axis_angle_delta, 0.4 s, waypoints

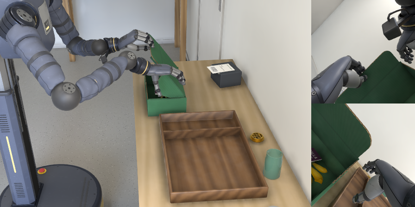R 614 -154 967, 40 -3 -92, 88 31 37, 85, tips 14 -4 125, 21 96 125, 4 97 125, -13 97 121, -28 97 106. L 538 28 1063, 90 4 -43, -43 19 -88, 0, tips 16 -45 123, 21 -59 125, 4 -56 125, -12 -54 122, -27 -55 109. Base. Camera 536 -1646 1786, 1 86 -51, 100 -2 -2

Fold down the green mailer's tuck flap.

right position: 5.6 3.9 0.7; rotation: -0.53 -0.09 0.84 42.1; gripper: 8.5; thumb: 0.0 0.1 0.0; index: 0.0 0.0 0.0; ring: 0.0 0.0 0.0; little: 0.0 0.0 0.0
left position: 0.0 0.0 0.0; rotation: -0.41 0.79 -0.46 0.6; thumb: 0.2 -2.3 -1.1; index: -0.1 1.3 -0.5; middle: 0.0 0.8 -0.4; ring: 0.1 0.4 -0.2; little: 0.0 0.0 0.0
base: 0.0 0.0 0.0
